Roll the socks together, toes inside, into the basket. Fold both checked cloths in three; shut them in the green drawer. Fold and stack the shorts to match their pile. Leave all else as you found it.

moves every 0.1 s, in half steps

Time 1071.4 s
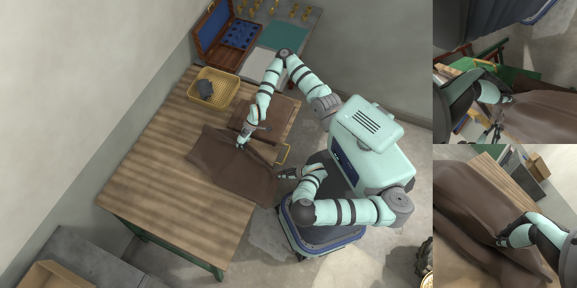C560 R517827432497600498427496432000t513533606i518541605m504543607e568761511 L558833395411545498469435430000t511466605i518459605m504457606e563756327

R512492516492498510500
R514494518490498510500
R521500510489494508500e519466502
R522502510490494510500e527500511
R518500517490496512500e539520520
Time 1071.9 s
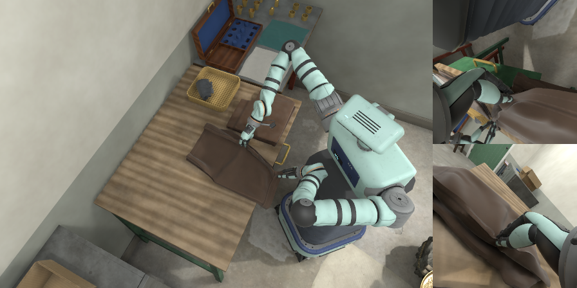C560 R520827435488599488430483430000t513533606i518541605m503543607e574752512 L558833395411545498469435430000t511466605i518459605m504457606e563756327

R516502519490496510500
R513504516490498510500
R510504510493498508500
R507502505497498505500
hold
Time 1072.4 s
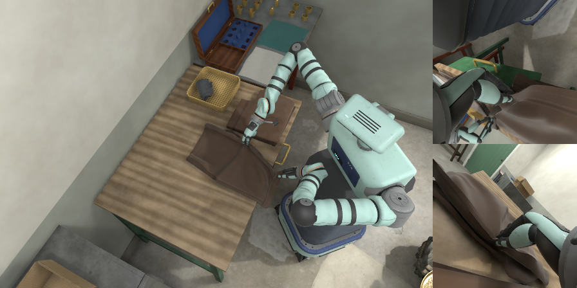C560 R522828438481596480434472430000t513533606i518541605m503543607e584760517 L558833395411545498469435430000t511466605i518459605m504457606e563756327

hold
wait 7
Ri497479488
Rt503527487i498487493m501491494
Rt501505496i499504499m500506497
Rt500487499i500518500m499515498
